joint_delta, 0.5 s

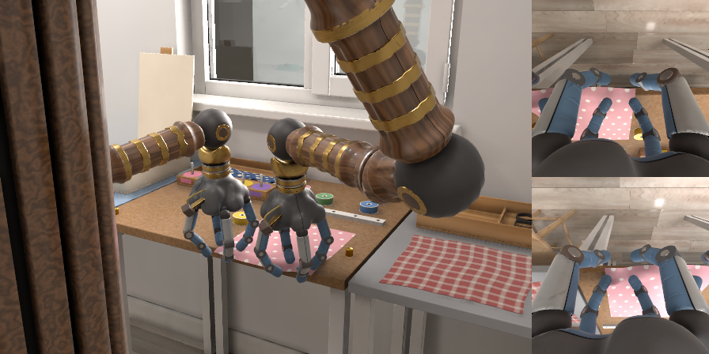R joints 52 35 -107 100 27 -85 13, 537 -76 19, 12 0 -99, 70 71 8, 55, tips 0 -37 179, 38 0 179, 0 38 179, -38 -1 179. L joints -85 -3 64 102 0 -94 -24, 537 106 21, 11 1 -99, -71 71 -7, 55, tips 0 38 179, 38 0 179, 1 -37 179, -37 1 179. Torso joints 501. Base. Camera -431 -568 560, 82 48 -30, 50 -87 0

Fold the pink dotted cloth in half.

R607503318557256614621501t500500500i500500500m500500500r500501499 L548333276557445723724501t500500500i500500500m499499500r500499500 B500500500
